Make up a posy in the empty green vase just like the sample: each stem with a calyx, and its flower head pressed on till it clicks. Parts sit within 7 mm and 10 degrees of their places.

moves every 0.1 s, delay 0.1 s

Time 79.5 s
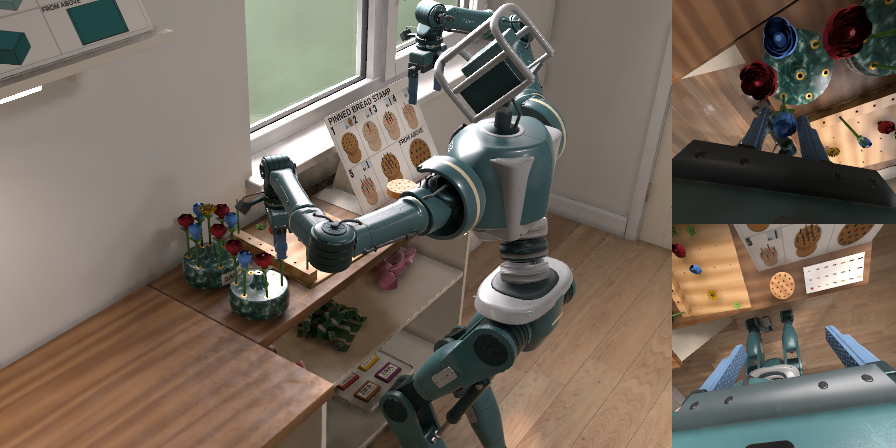C531 R561715769501600500561500579110e622683806 L470769666502600501478499598039e500721597

L500473502500503502500
L499476506500505503500
L498488520501507505500e492486512
L496500535501510506497e486484520
L495508545501511507500e481486529
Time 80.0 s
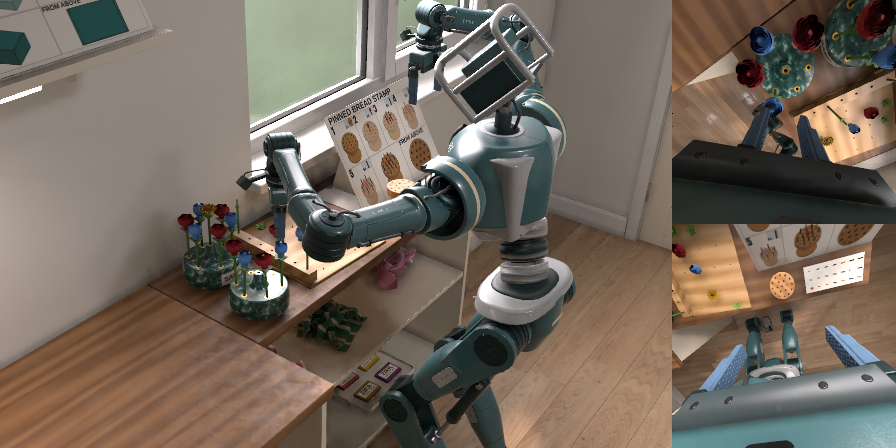C531 R561715769501600500561500579110e622683806 L469759673495600503487497599039e498717600

L495514549502512507500e481487532
L496516551502512508500e482488534
L496516551502511508500
L495517551502511507500
L495517550503511507500
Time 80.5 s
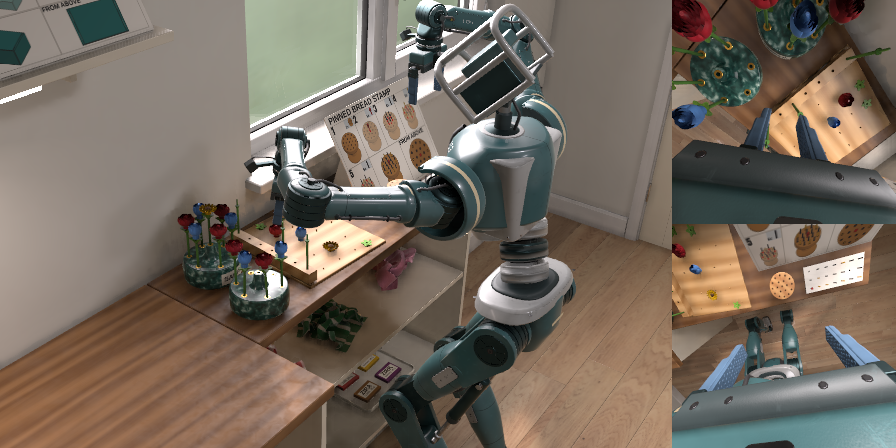C531 R561715770501600500561500579110e622684806 L466767703482598507512495599036e486709624

L496516550503511507500
L496516550502511507500
L495517551502511508500
L495516551503511508500
L496516551503511507500
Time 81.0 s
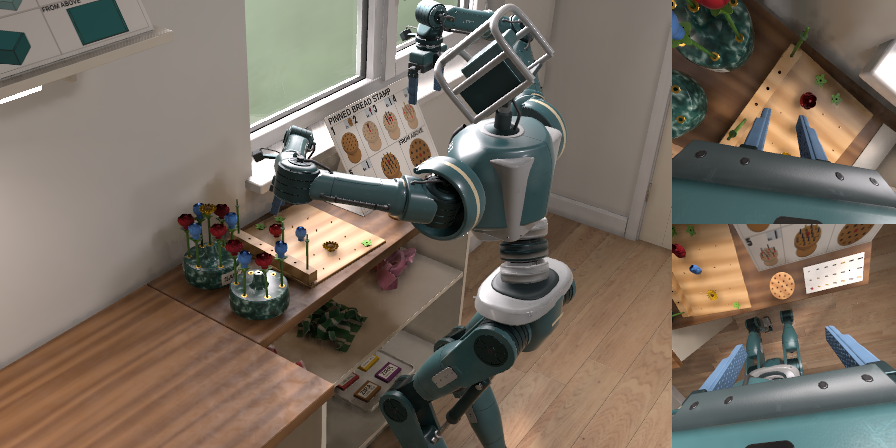C531 R561715770501600500561500579110e622684805 L464776728472595515532495595036e481710643

L496516551502511507500e501506544
L495517550502511508500
L495519549502511508500
L496521544502511507500
L497522537502510507500
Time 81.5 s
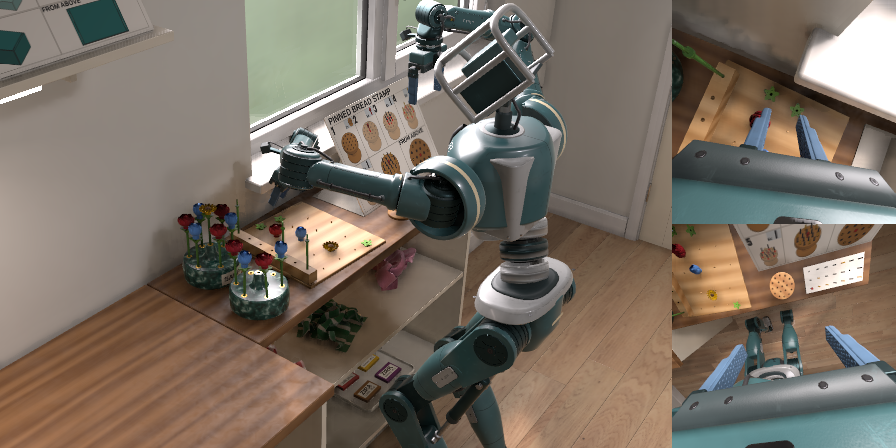C531 R561715769501600500561500579110e622683806 L462785756464590524552498586036e482715667

L497521521502508505500
L498519508502506504500
L498511501
hold
L500500499
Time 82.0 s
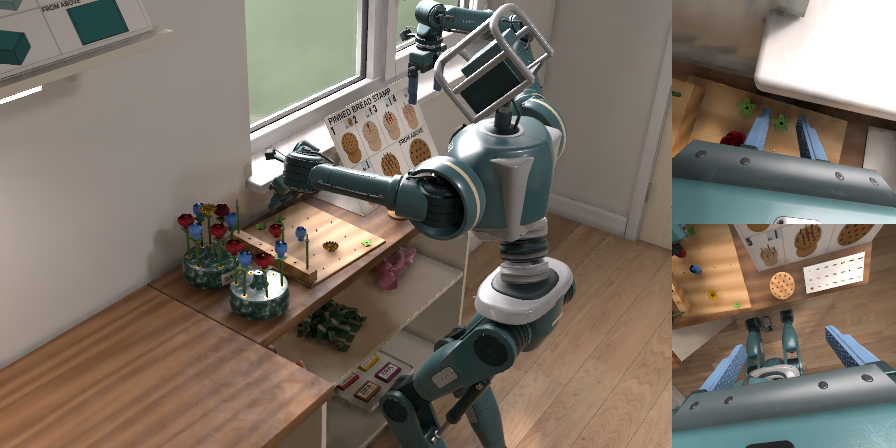C531 R560715769501600500561500579110e622683806 L461794764460586531561500579036e484721676

hold
hold
hold
L500513501
L500525502
L500527501
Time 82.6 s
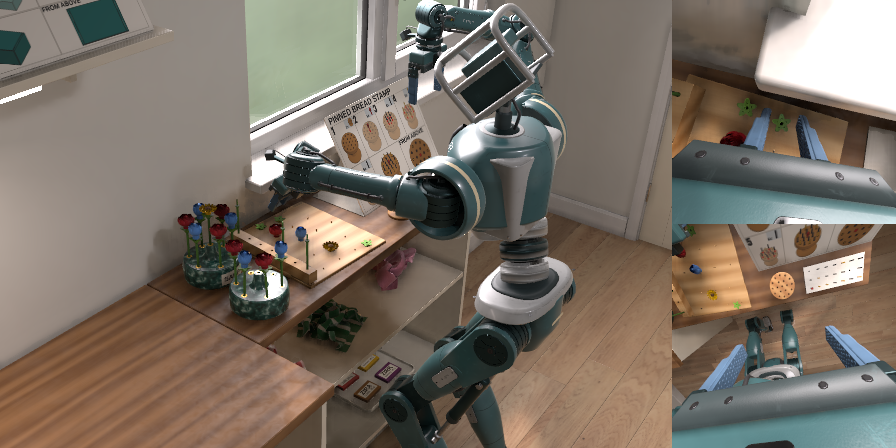C531 R561715769501600500561500579110e622683806 L461796764460586531561500579036e484723676

L500521501
L500511500
hold
L500500500
L500500500500500500464
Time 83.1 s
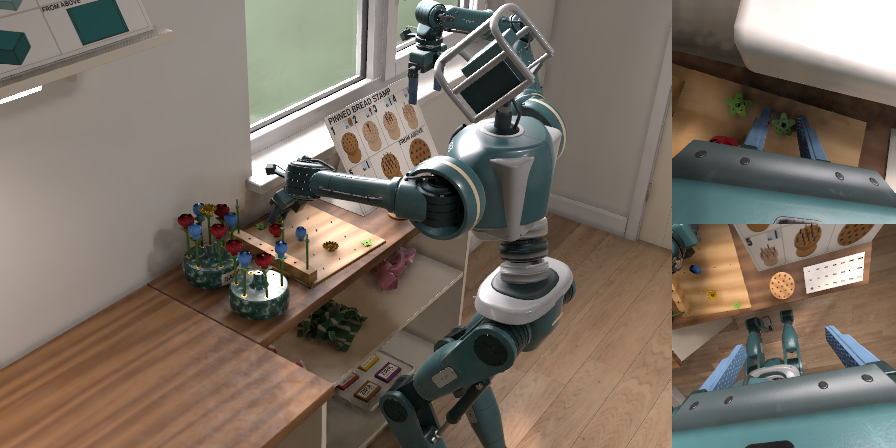C531 R561715769501600500561500579110e622683806 L461805764460586531561500579036e485728678

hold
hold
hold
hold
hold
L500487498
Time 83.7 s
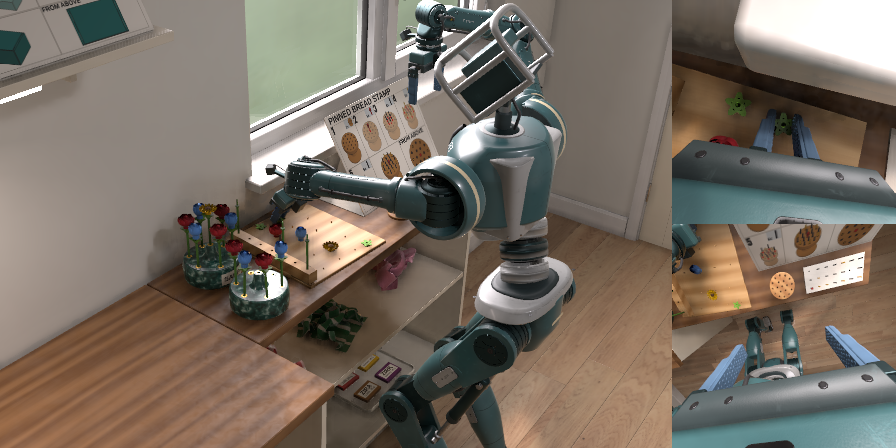C531 R561715769501600500561500579110e622683806 L461805764460586531561500579023e485728678

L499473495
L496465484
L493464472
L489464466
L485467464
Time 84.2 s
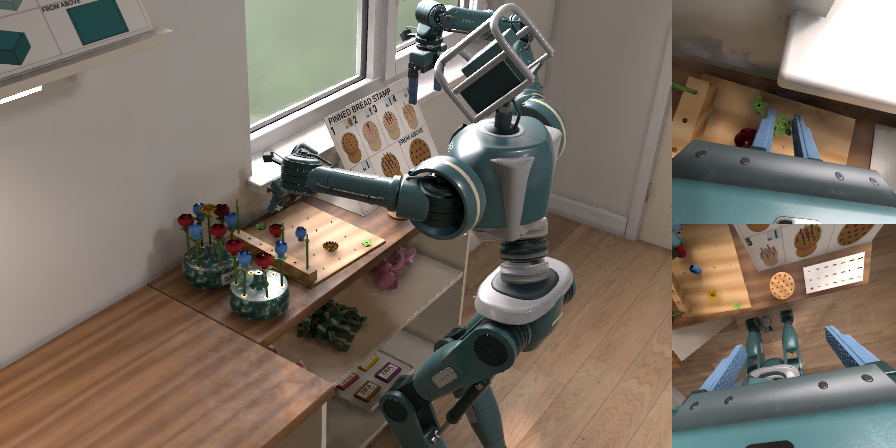C531 R561715770501600500561500579110e622683806 L459791757460586531561500579024e482719669

L478468467e498481465
L471468472
L467468477
L465469480
L470476485
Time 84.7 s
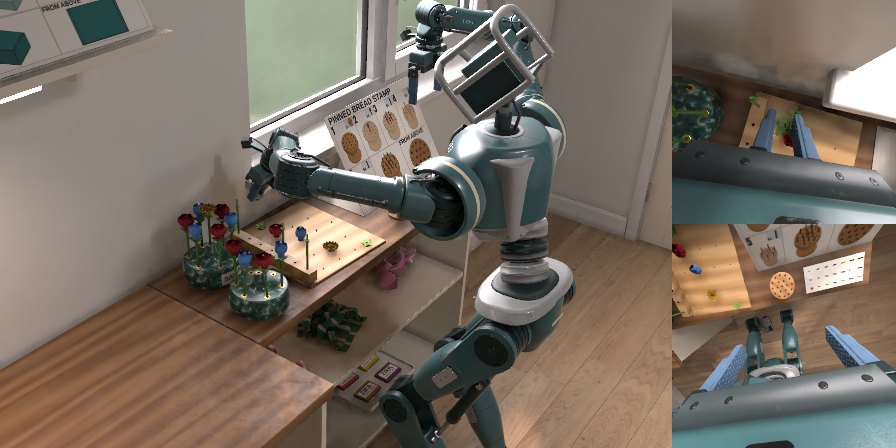C531 R561715769501600500561500579110e622684806 L446773740461587531561500579023e481711651

L478483491
L489491496
hold
L500500500
hold
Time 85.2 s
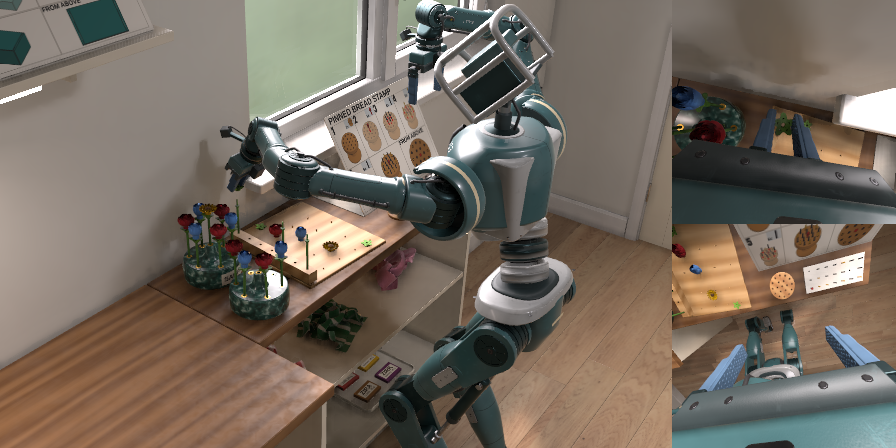C531 R561715769501600500561500579110e622684806 L437765735461587531561500579023e481709647

hold
L497508501
L495516501
L497519501
L499518500
L500517500
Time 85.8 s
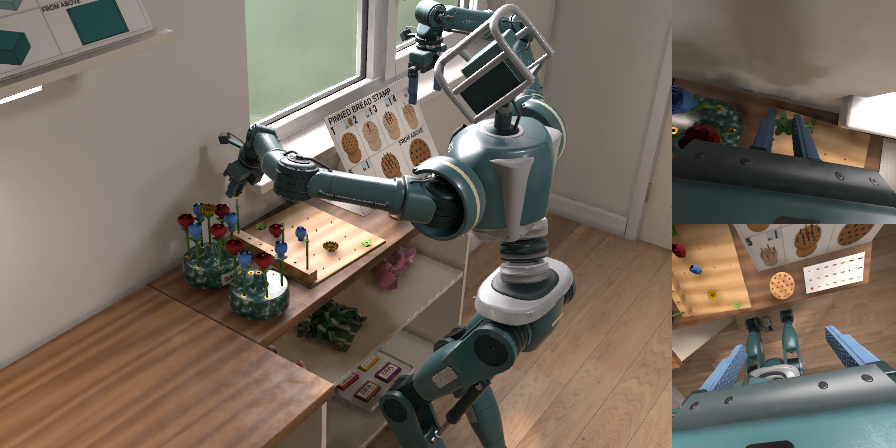C531 R560715769501600500561500579110e622684806 L435772736461587530561500579023e481713648

L500516500
L500510500
hold
hold
hold
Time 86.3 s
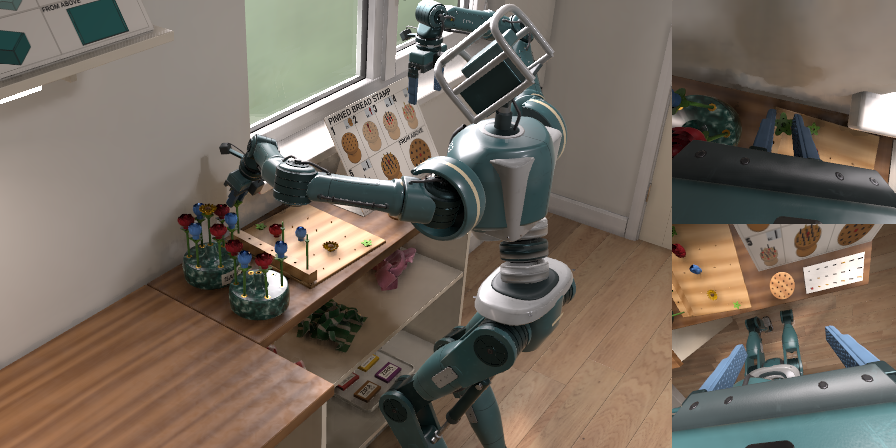C531 R561715769501600500561500579110e622684806 L435777736460587531561500579023e480714649

L499502500500500500512
hold
L500500500
hold
L500497500
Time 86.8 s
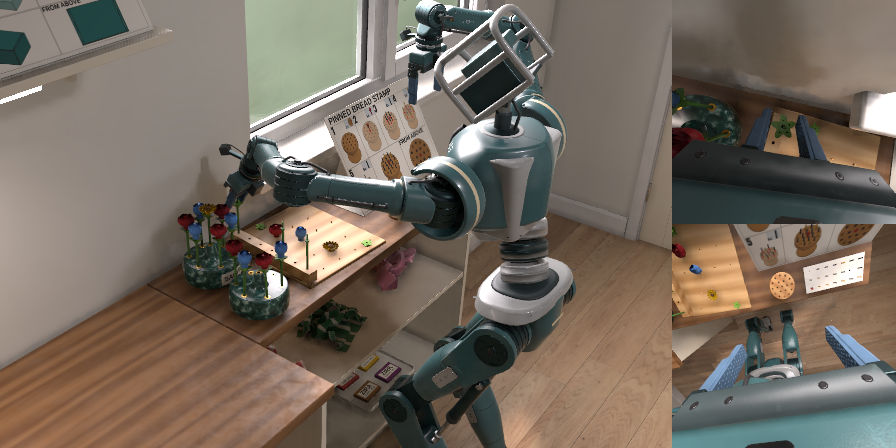C531 R561715769501600500561500579110e622684806 L435777736460587531561500579035e480715649

L502488500498500498500
L507480502496500495500
L522484508494500492500
L537497513491500488517
L544511516489500486500
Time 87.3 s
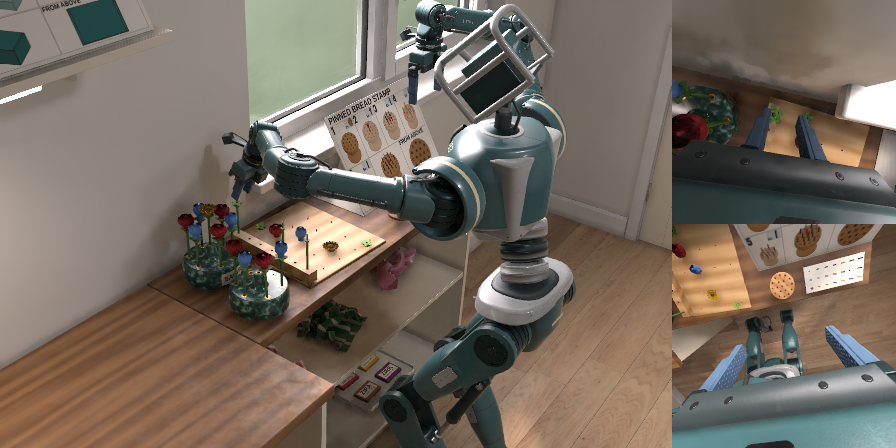C531 R561715769501600500561500579110e622684805 L445771739471593522561500579038e481711655

L544524515489500486500e503504533
L536537511489500486500e504511532
L527546507489500486500
L515541503491500489500
L506531501494500492500
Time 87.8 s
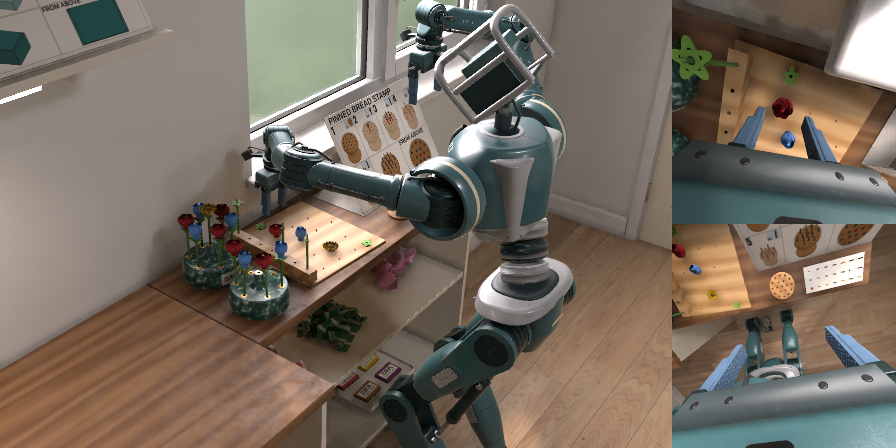C531 R560715770501600500561500579110e622684805 L462790744496600502561500580052e483719672

L502517500
hold
L500500499500500500500
hold
L499500500
hold
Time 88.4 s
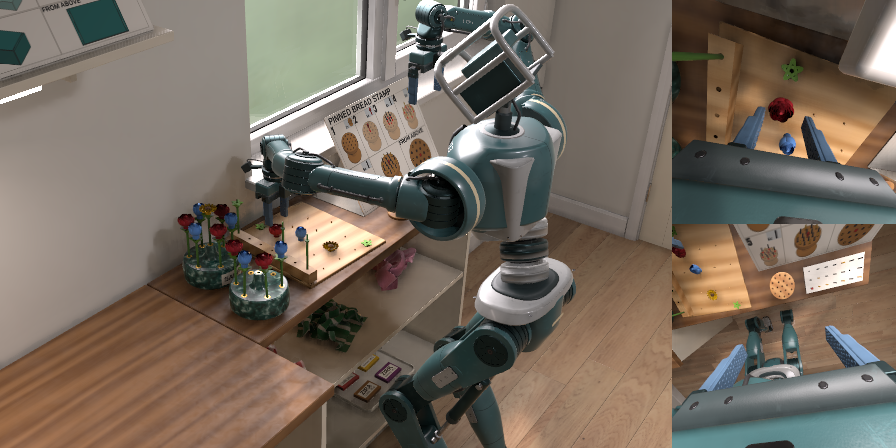C531 R561715769501600500561500579110e622684805 L463795744500600500560500580052e484722674

hold
hold
L499510498
L498519496
L497522497
L499519500
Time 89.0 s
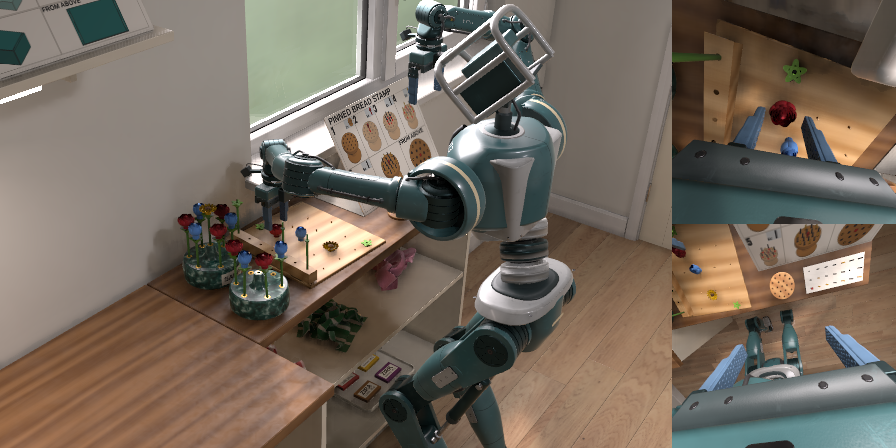C531 R561715769501600500561500579110e622684805 L462799743500600500561500580052e483724674

L501512500
L500504500
hold
L500500500500500500460
L500500500500500500460
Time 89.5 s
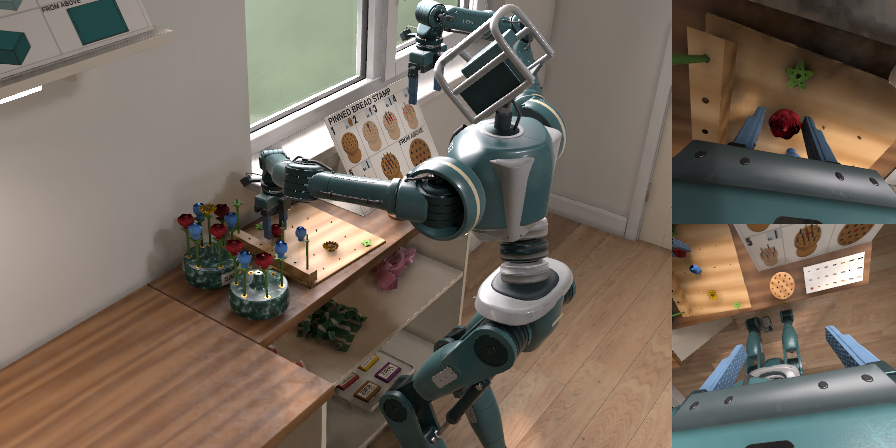C531 R561715769501600500561500579110e622684805 L462804743500600500560500580052e484727675

L500500500500500500460
L500500500500500500460
L500500500500500500490
L500500500500500500490
L500500500500500500490
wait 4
L500489500
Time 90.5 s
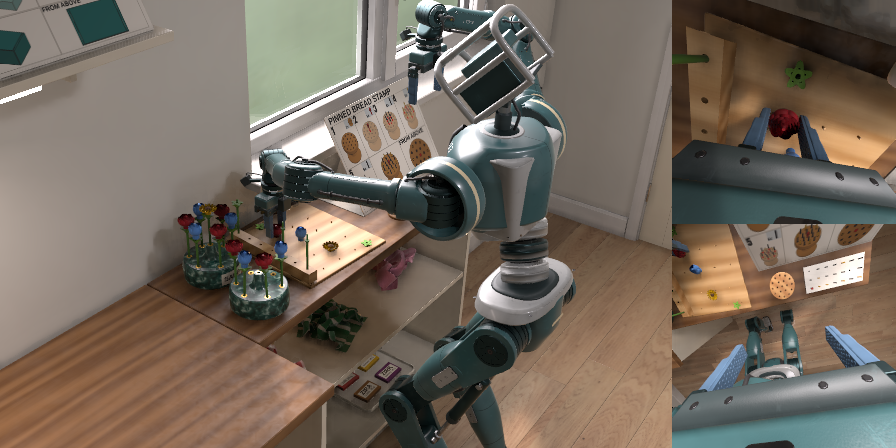C531 R561715769501600500561500579110e622684805 L462804743500600500561500580038e484727675

L499476499
L497463498
L494457498
L489455497
L483457494
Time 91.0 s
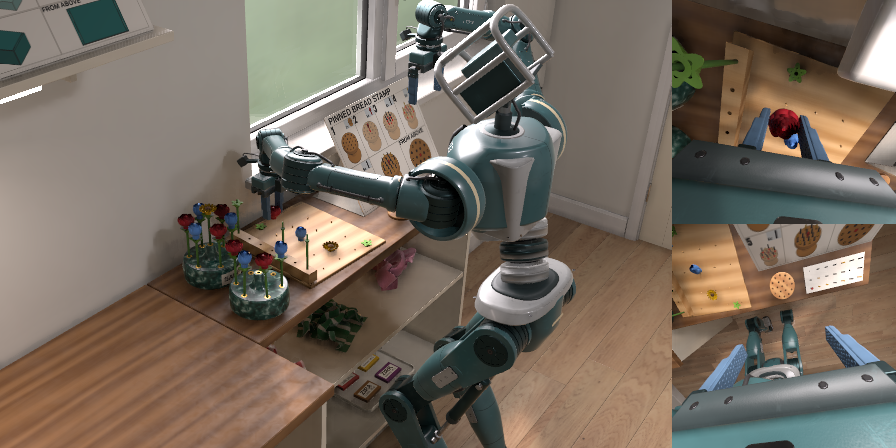C531 R561715769501600500561500579110e622684805 L460787742500600500560500580038e483720672

L475461491
L469468488
L465474487
L464477487
L470483490
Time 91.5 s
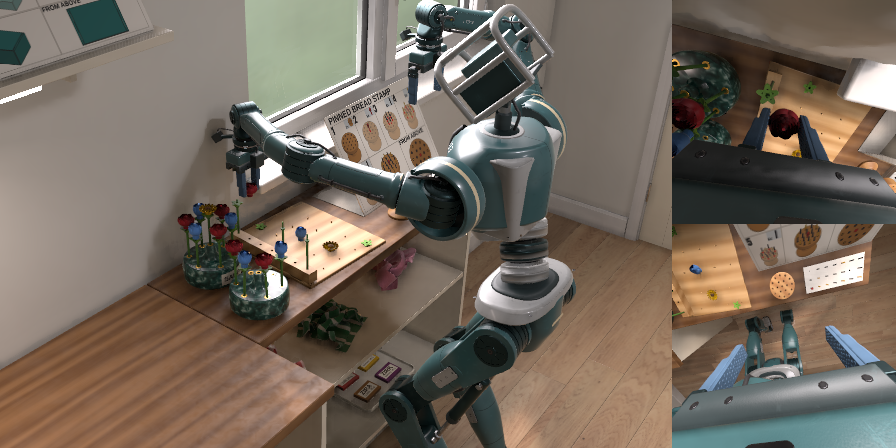C531 R561715769501600500561500579110e622684805 L442767736501600500560499580038e484713674

L479489492
L489495496
hold
hold
hold
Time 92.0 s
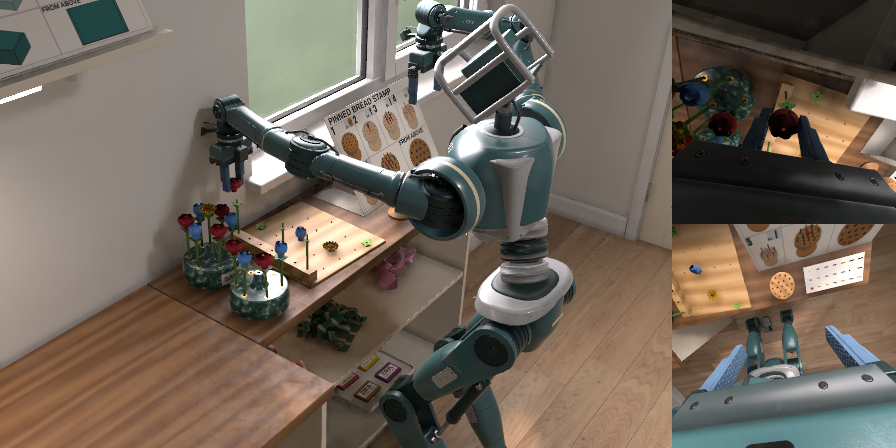C531 R561715769501600500561500579110e622684805 L436764733500600500560500580038e486713677

hold
L503504503
L505508505
L503508504
L500507501
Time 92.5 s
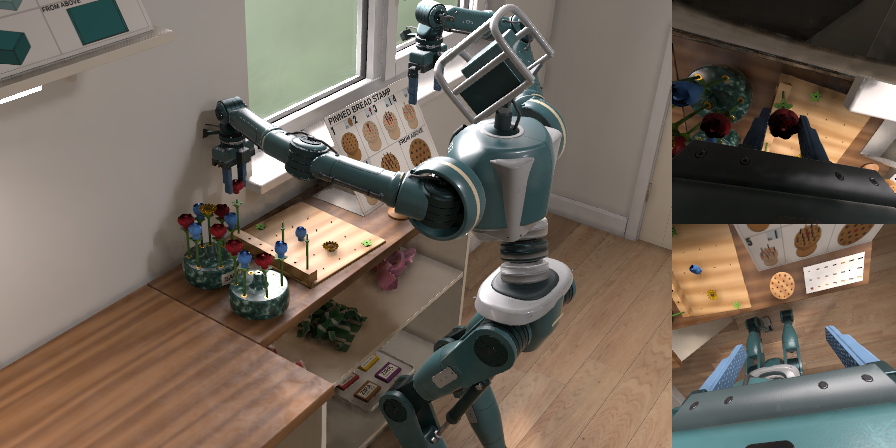C531 R561715769501600500561500579110e622684805 L438766735500600500560500580038e486713677

L500511500
L500516500
L500517500
L500515500
L500513500
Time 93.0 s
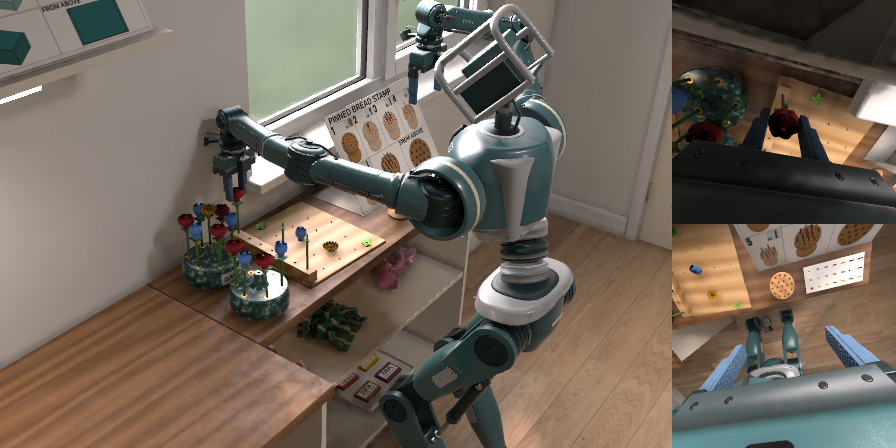C531 R561715769501600500561500579110e622684805 L437772735500600501560500580038e485716677

hold
hold
L500507499
hold
hold
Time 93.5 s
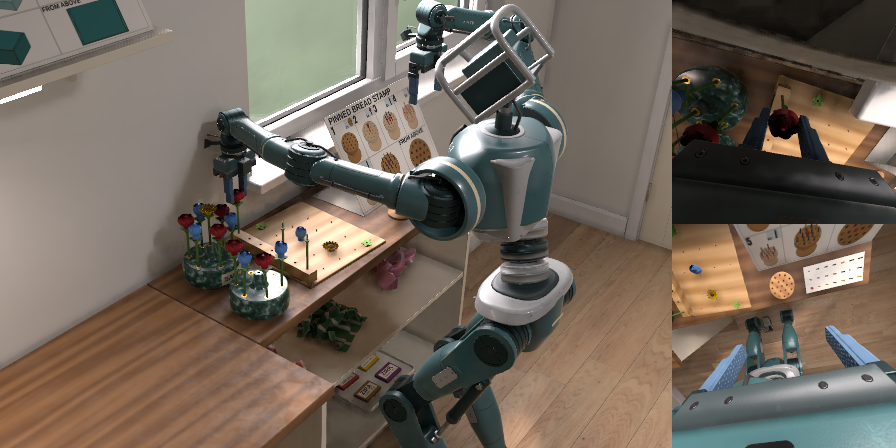C531 R561715769501600500561500579110e622684806 L438773735500600501560500580038e485717677

L500494499
L500480499
L500467499
L502465497e503480498
L508474484500501500500
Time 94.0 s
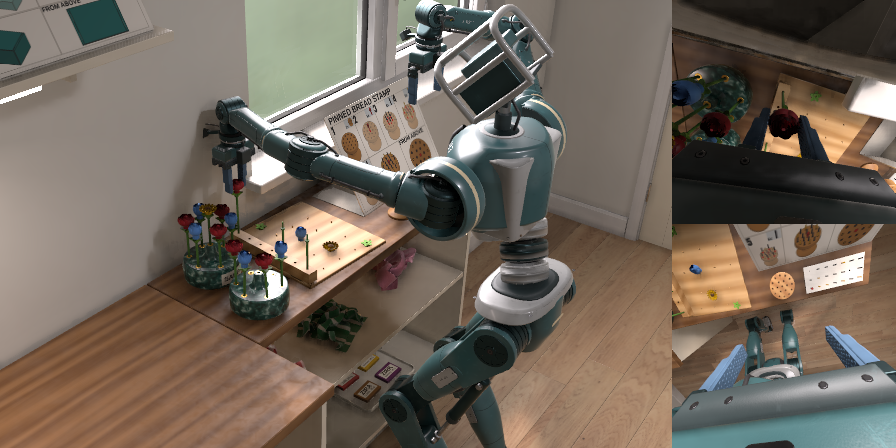C531 R561715769501600500561500579110e622684806 L438762734500600500560500580038e486711676

L514485468
L519492457
L522496453
L523499452
L523500452
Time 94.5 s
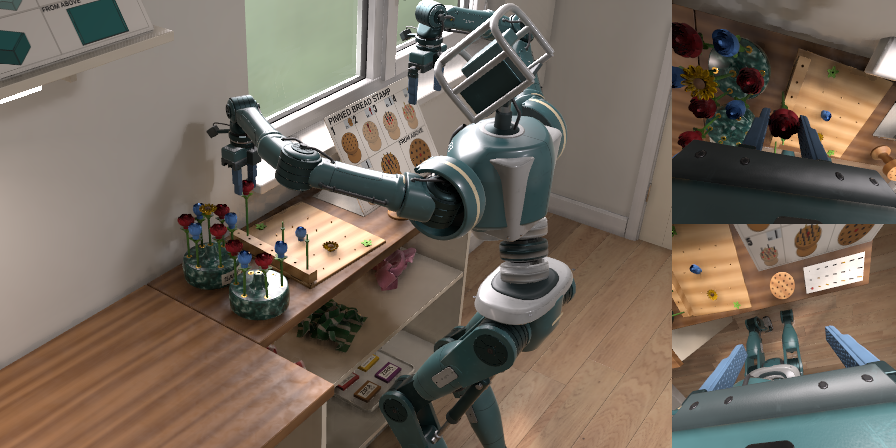C531 R561715769501600500561500579110e622683806 L447757715499600500561500579038e482706651

L523500452e508500447
L522499452
L523499451
L522500453
L518500462
